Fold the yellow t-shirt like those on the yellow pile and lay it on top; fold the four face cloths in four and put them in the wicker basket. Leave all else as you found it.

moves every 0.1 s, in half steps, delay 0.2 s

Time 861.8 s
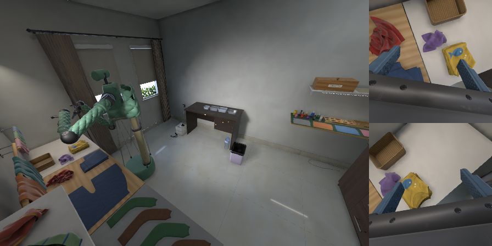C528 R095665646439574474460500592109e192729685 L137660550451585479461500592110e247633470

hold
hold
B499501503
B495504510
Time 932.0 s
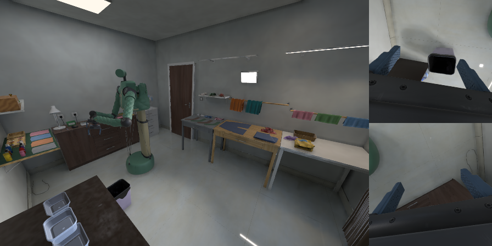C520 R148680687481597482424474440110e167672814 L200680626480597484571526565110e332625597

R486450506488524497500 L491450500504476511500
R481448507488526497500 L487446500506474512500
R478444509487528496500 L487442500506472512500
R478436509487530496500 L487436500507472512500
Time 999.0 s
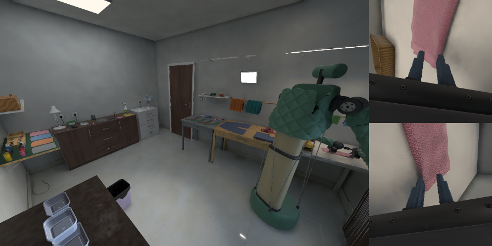C520 R989712563546564562541423550024e875667439 L958712588551565557459576450024e871652666

R491458491506500496512 L499488502492492498504
R488444488508500493500 L499484502489490499500
R487438489509500491507e489492481 L501484503487488498507e501500498
R488430492511500490500 L503484504485486499500
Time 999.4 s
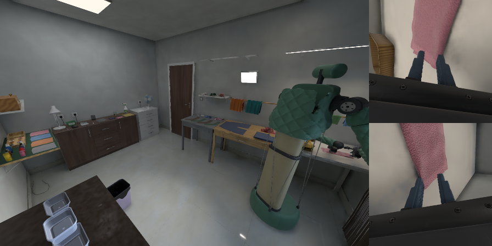C520 R989709562547562563540422548036e875666436 L958712588550566557460575447024e871652666

R490426493511500490508 L505482504485486499500
R489424495511500490500 L503484504485486499500
R491420496512500488505e496492485 L505482503483484498506
R492414498513500491500e497494488 L505482503483482498500
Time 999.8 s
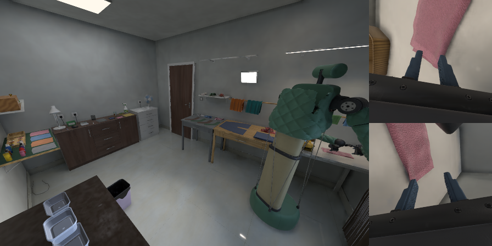C520 R986694559551554567534416541051e871663430 L959709589544572554467569436031e869653666

R494410504511500490500 L505482503481482498504
R496404509511500492500 L505484503481482498500
R498402514508500493500e518498504 L508484506481482498503
R499394520508500493500e523502516 L509486504480482499500
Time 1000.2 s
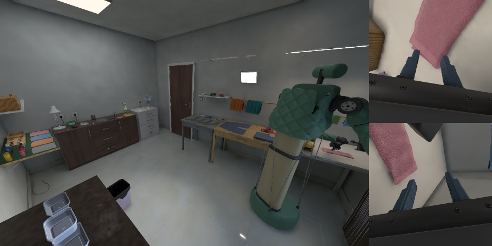C520 R986679559554545571529411535056e870663428 L960706589539577550475561425041e867655665

R499390524508500493500e527504522 L509488504479480498504
R499394529508500493500e533506525 L508490502479480498500
R500392531509500491500e537508534 L510490503479480498503
R500398536510500494500e541510540 L510494503480478499500
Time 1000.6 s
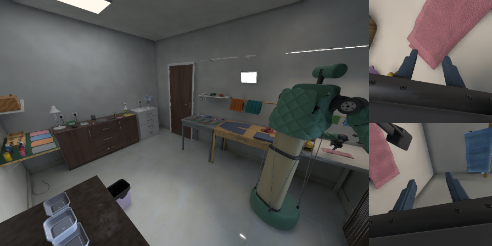C520 R986656563556538574524407529056e874663431 L963703590533584543488548413048e864658664

R501406538510500494500e541510544 L511496505482476500500
R503414539e547508549 L512498503482474500500
R503420544e553506555 L514498502484474501504
R507426550497500501500e566502561 L515498501486474502500
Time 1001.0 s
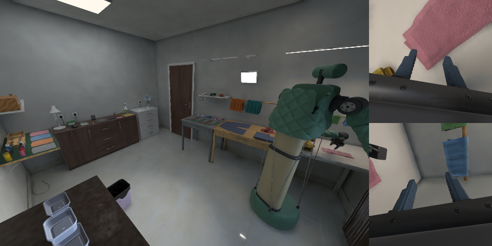C520 R987638569558531576520405523056e879665437 L965703590528589536501537407051e862660661

R509432555494500504500e574498567 L516498503486474502503
R511436561493500505500e581492575 L516500503486474502500
R512436566493500505500e583488580 L517500502486474502500
R516440572493500505500e584484587 L518500500486474502500
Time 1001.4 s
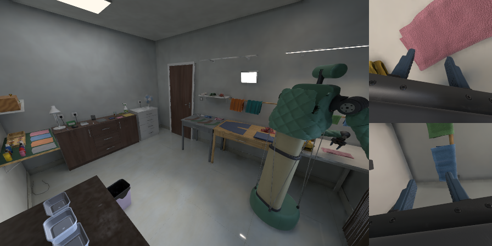C520 R989623579558532575521405524056e891666449 L969703591520593530518527405058e862663656

R517444575493500505500e583480591 L518502500484474501504
R518450578493500505500e577478593 L518502500484474501500
R519452580493500505500e573474593 L517502502486474502500
R520456583493500505500e567470595 L518502500488476503500
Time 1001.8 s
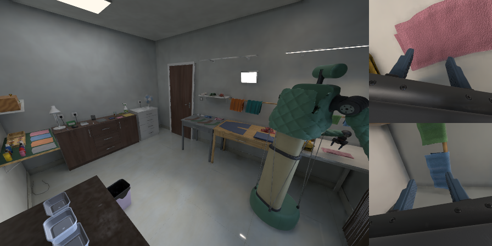C520 R993611593556538573525408529056e907663466 L973704591513596523536517408062e862664650

R520460583493498505500e560468591 L517504497488476501504
R521464581494500504500 L516506499487476500500
R520468578496500505500 L514506498487478500500
R518476573496500505500 L513504500488480501500
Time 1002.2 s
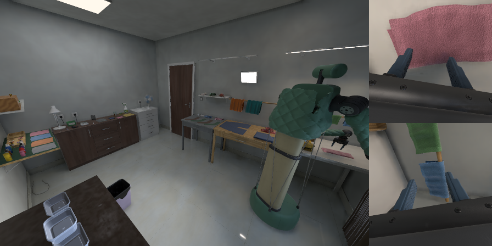C520 R998602612554545571529411534056e923656489 L978706590508599515554508416066e863666643

R518478569496500505500 L514504498488480501500
R515482561495500502500 L512510497490480502500
R511484554e521478557 L512518499492482503503
R506488534497500501500 L509532500494484504500
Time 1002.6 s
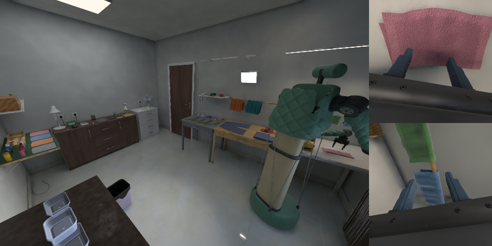C520 R999598627553549570532413537056e931650503 L981707590505600507566502425066e864667638

R500494513499500502500 L507542499494484504504
R497496501 L506548496494486504500
L505544498494488504500
L503528499
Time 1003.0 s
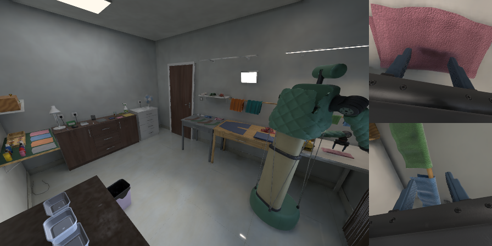C520 R999596632552550569532414539056e932648507 L983714590501600503573501432070e864667634

hold
hold
hold
hold
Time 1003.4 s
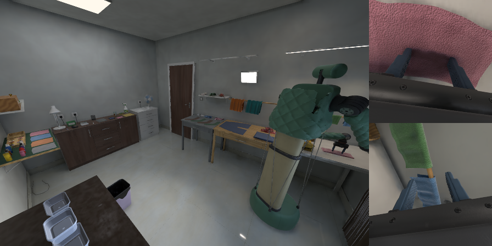C520 R999596632552550569532413538056e932648507 L984721589499600500577500436070e865668631

L497498501
L497500501
hold
hold
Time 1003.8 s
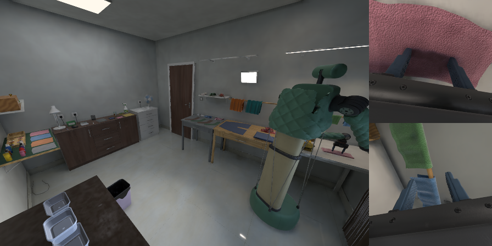C520 R999596632552550569532413538056e932648507 L984721589500600500577500436070e864668631

hold
L497498501
L497500501
hold
hold
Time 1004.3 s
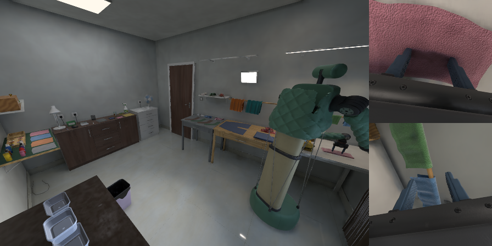C520 R999596632552550569532413538056e932648507 L984721589500600500577500436070e864668631

hold
L497500501
hold
L497500501
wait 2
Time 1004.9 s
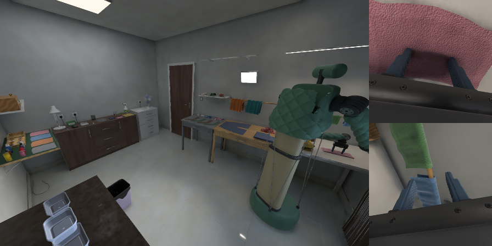C520 R999596632552550569532413538056e932648507 L984722589500600500577500436070e864668631

hold
L497500501
hold
L497500501
Le514490502
hold
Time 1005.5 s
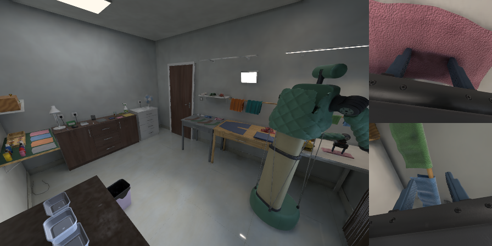C520 R999596632552550569532413538056e932648507 L984722589500600500577500436070e864668631

hold
L497500501
L497500501500498500494
hold
hold
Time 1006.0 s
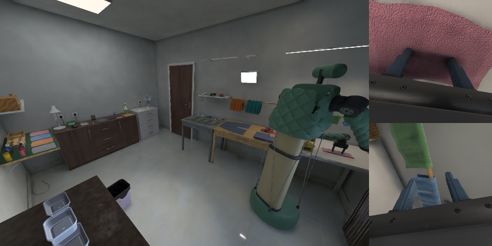C520 R999596632552550569532413538056e932648507 L984722589500600500577500436070e865667632

hold
L497498501500500500495
hold
L497500501500502500495
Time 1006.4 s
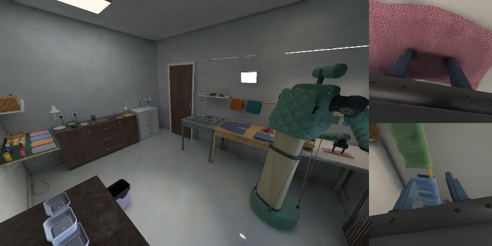C520 R999596632552550569532413538056e932648507 L984722589500600500577500437064e865667632

L497500501
hold
L497498501500500500495
hold
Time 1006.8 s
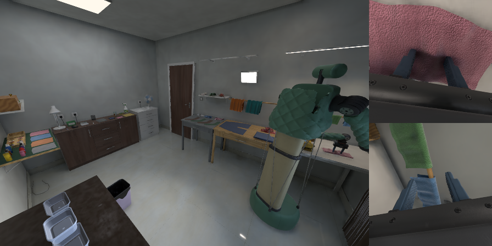C520 R999596632552550569532413538056e932648507 L984722589499600500577500436055e865667632

L497500501500500500495
hold
L497498501499500497495
hold
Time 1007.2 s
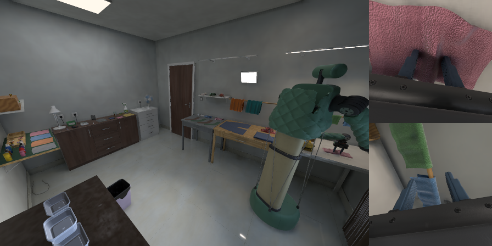C520 R999596632552550569532413538056e932648507 L984722590499600500577501436045e865667632

L497500501500500500500
hold
L497500501500500500494
hold
